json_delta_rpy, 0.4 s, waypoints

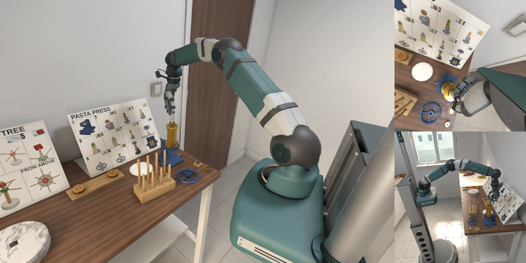R 609 -273 1144, -48 35 -81, 65 -47 -59, 16, tips 15 31 123, 24 58 124, 7 66 125. Base. Camera 78 519 1528, 39 -80 -45, -88 -47 8

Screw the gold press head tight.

{"arm": {"position": {"x": -2.7, "y": -1.9, "z": -1.1}, "rotation": {"roll": 0.4, "pitch": 0.8, "yaw": -51.0}, "grip": 0.01, "thumb": {"thumb_x": 1.7, "thumb_y": 14.9, "thumb_z": -4.5}, "index": {"index_x": -1.3, "index_y": -5.3, "index_z": -1.8}, "middle": {"middle_x": -0.8, "middle_y": -12.8, "middle_z": -5.0}}}
